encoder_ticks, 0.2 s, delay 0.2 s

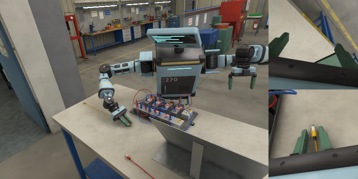R joints 99 87 -100 106 -25 32 -91, 471 -364 15, 48 72 -50, 84 -55 1, 26. L joints 138 77 -85 132 -77 100 -124, 371 336 208, 20 0 -98, 0 100 0, 110. Torso joints 419. Base. Camera 1287 -167 686, -88 -14 -45, -11 99 -10
3178,3040,905,3250,1758,2412,1015,26,3621,2922,1079,3550,1169,3190,641,110,419,0,0,2048

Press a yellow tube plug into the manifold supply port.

3176,3038,904,3248,1762,2411,1010,0,3621,2921,1079,3549,1169,3190,641,110,419,0,0,2048
